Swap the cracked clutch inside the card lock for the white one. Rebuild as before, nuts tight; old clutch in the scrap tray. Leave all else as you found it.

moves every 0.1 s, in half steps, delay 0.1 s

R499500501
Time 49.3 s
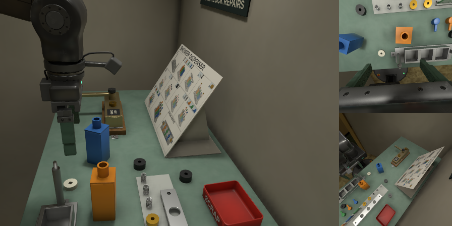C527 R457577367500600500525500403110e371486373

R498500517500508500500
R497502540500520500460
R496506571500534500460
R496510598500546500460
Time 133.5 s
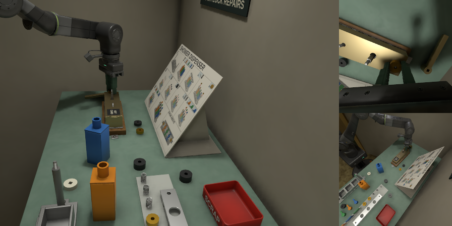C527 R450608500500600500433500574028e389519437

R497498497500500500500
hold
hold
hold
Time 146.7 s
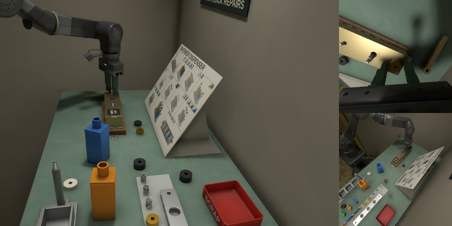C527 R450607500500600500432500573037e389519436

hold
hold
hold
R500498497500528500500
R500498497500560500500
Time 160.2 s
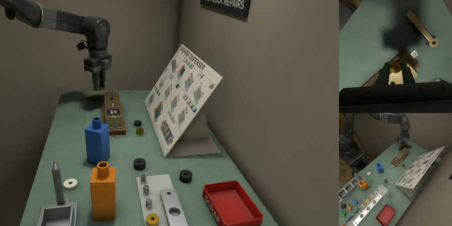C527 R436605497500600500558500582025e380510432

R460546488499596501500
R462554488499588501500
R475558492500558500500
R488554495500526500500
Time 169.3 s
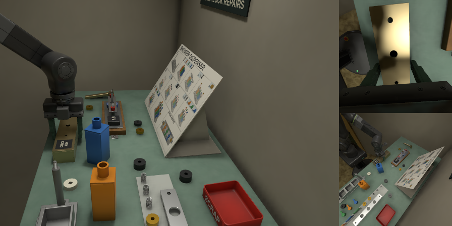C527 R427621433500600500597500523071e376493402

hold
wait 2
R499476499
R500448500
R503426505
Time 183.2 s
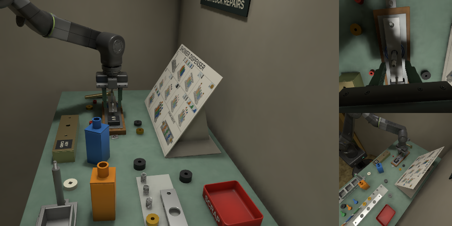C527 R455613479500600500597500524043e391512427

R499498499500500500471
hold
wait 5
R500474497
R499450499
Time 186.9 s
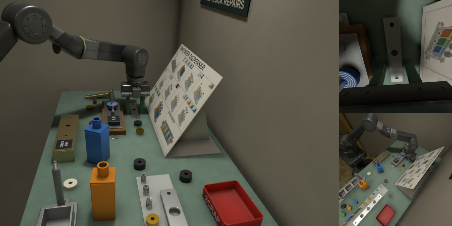C527 R475626492500600500597500524043e406535439

R499494499
R499474499
R497450497
R496420496
R490400496500500500513
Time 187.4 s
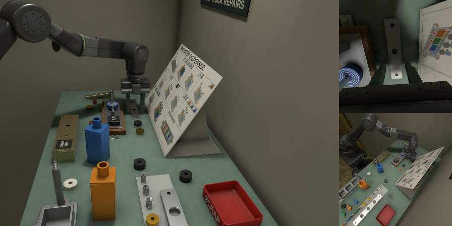C527 R475621492500600500597500524043e405533438

R474390493
R455394487
R432418480
R418450478
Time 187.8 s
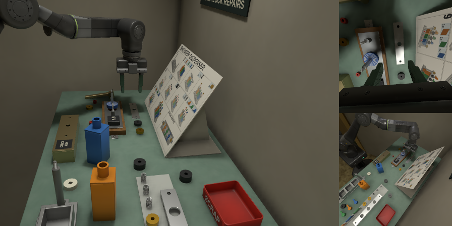C527 R468597490500600500597500524056e396518431

R421494481
R440528484
R465554491
R488558495
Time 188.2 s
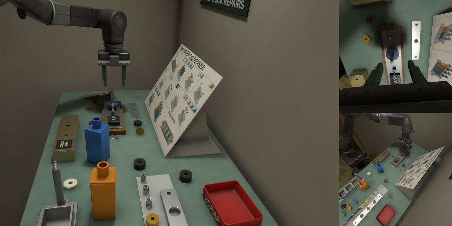C527 R454596487500600500597500524056e389511427

R499538499
hold
hold
hold
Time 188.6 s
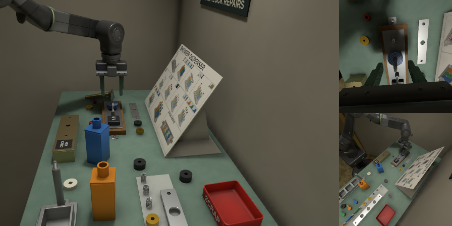C527 R453604487500600500597500524056e389512429

R498518496
R498538496
R500544497
R500538500
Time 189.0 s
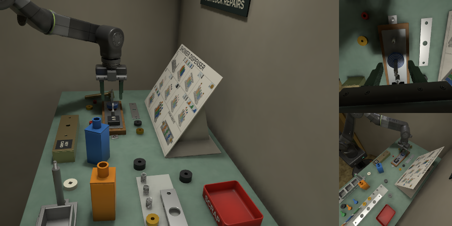C527 R453611487500600500597500524056e390514430

R499530499
R497522497500500500460
R498510496500500500460
R500502497501500499460
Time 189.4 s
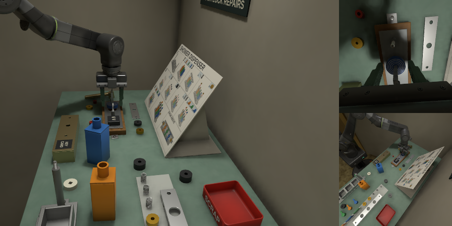C527 R453616487500600499597500524056e391516431

R499498499501500499460
R499498499500500500490
R499498499500500500490
R499498499500500500490
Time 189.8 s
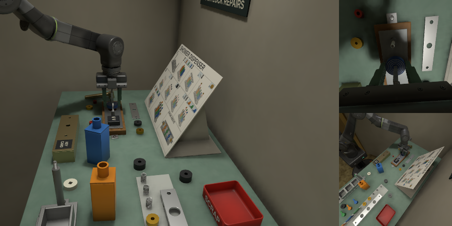C527 R453616487500600500597500524042e391516431

hold
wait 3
R500472497
R500446497
R497428497
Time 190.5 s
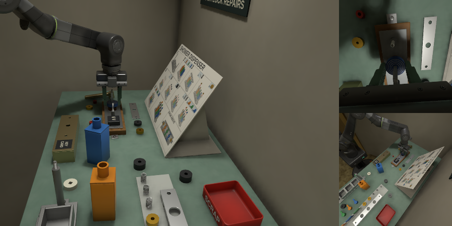C527 R453611487500600500597500524042e390514430

R497428497
R499424499
R493428496
R464454484
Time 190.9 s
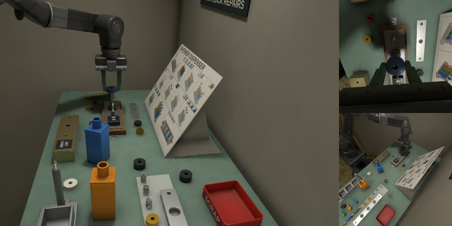C527 R453598487500600500597500524042e388511427

R430490470
R410532463
R411566461
R430588470
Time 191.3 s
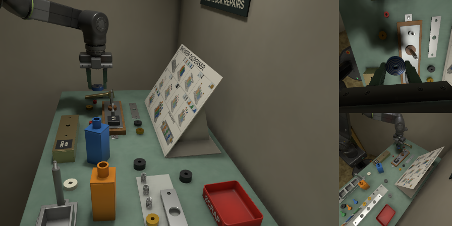C527 R438599481500600500597500524042e380503421

R452594479
R474588487
R490574494
R497556497
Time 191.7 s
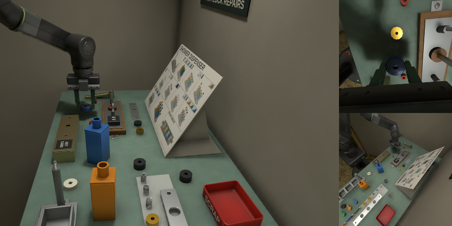C527 R430618477500600499597500523042e378503423

R499538499
R498518496
hold
hold
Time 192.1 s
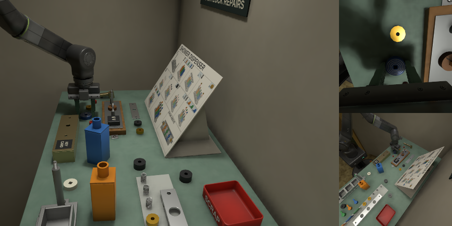C527 R430625477500600500597500524042e380507427

hold
R499498499500500500514
hold
hold
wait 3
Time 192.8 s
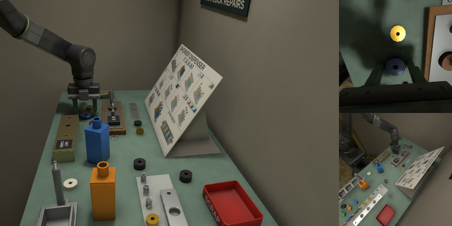C527 R430625477500600499597500524056e380507427

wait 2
R499474499
R500446500
R503412500
R510394501500502500491
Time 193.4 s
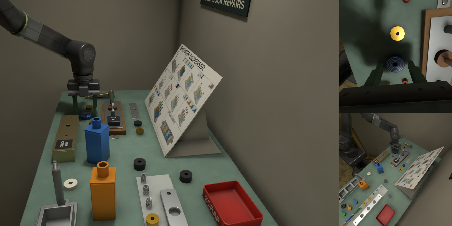C527 R430620477500600500597500524056e379505425

R530386511
R552396520
R577428528
R591464533
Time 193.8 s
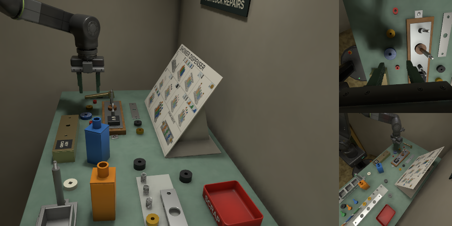C527 R438595480500600500597500523047e379502420

R581512529
R556546521
R527566508
R507566501
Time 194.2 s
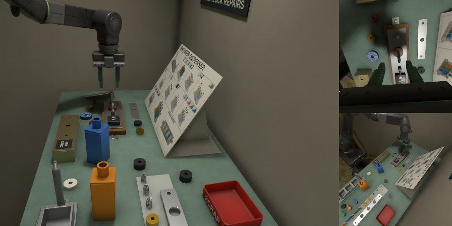C527 R452598486500600499597501523047e387510427

R499542499
hold
hold
hold
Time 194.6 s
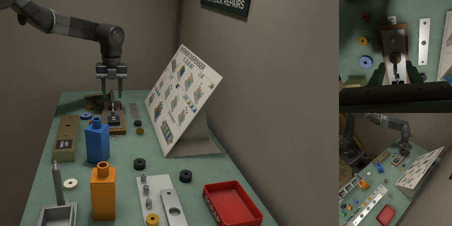C527 R453607487500600499597500523047e390513429

hold
R498518496
R498536496
R499544499
R499540499
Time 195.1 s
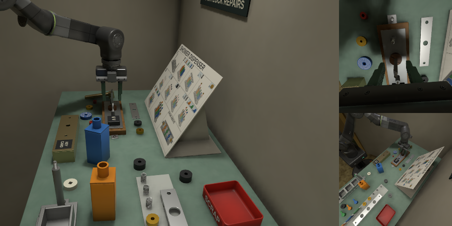C527 R453612487500600499597500523047e391515431

R497532497503498500500
R498520496503498500460
R500510497500500500460
R499504499500502500460
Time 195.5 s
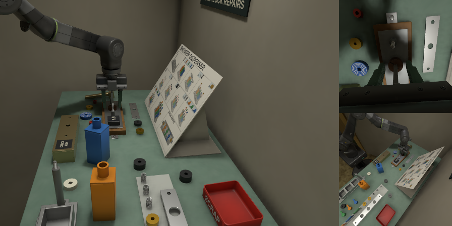C527 R453618486500600500597500524047e392516432

R499498499500500500467
hold
hold
hold
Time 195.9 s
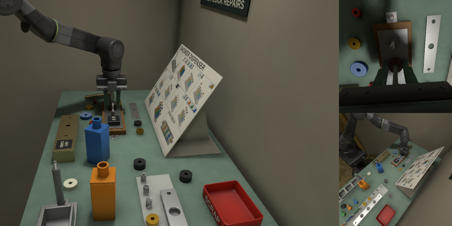C527 R453619486500600500597500523032e392517432

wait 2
R499474499
R499450499
R499432499
R499428499
R499428499
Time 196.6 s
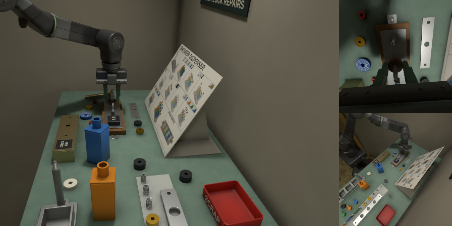C527 R453610486500600500597500523032e390514430

R500426497
R500422494501502499500
R506418487501506499500
R526432462501516501500
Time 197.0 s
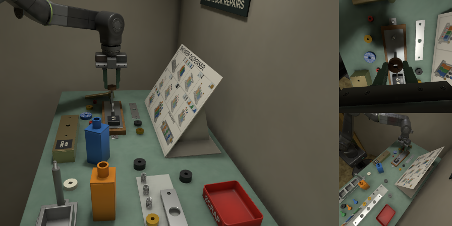C527 R453593486501600500597499522032e387508425

R549454436504528501500
R566478417507536501500
R571492408506540500500
R574504402506544500500
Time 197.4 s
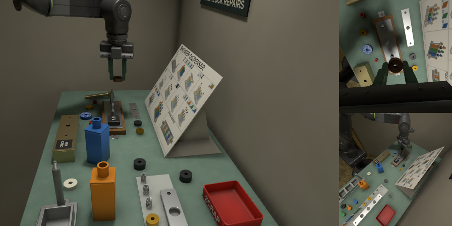C527 R463585475500600503600500505032e390506418

R575512404507544498500
R576516402507544498500
R576518402505544497500
R575522404505544497500
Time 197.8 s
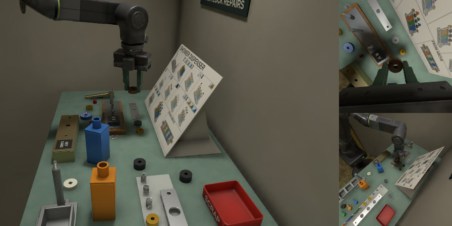C527 R479587455502600508596500473032e398506409

R575522404505542497500
R575522404505542497500
R575522404504542496500
R575524404504544496500
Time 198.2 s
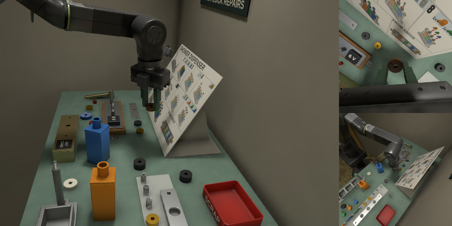C527 R496592434507599511583501444032e406508402

R575524404505544494500
R575526404504542493500
R575526404502542494500
R577524405502542494500
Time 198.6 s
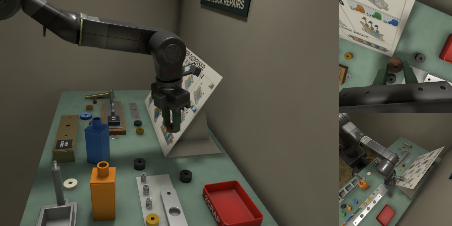C527 R512597414514598511561500421032e416514394

R576524402504544493500
R575522401502544491500
R575522401501542493500
R574520405501542493500
